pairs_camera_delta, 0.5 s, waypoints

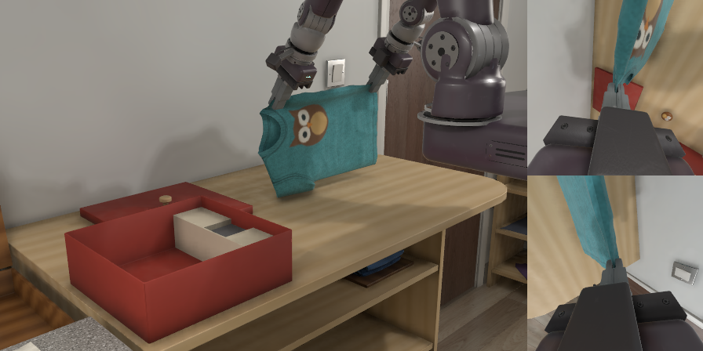R 286 -234 1528, -35 70 63, -55 -69 46, 4. L 31 -166 1319, -34 70 63, 56 69 -46, 4. Base. Camera 456, -2 -96 -28

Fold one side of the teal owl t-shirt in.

R: position x=+31 y=+47 z=-22 rotation rx=+1.0 ry=+0.2 rz=+0.1 grip=-3 | L: position x=+31 y=+48 z=-22 rotation rx=+0.1 ry=-0.2 rz=+0.5 grip=-2 | base forward=+0 left=+0 turn_left=+0.0
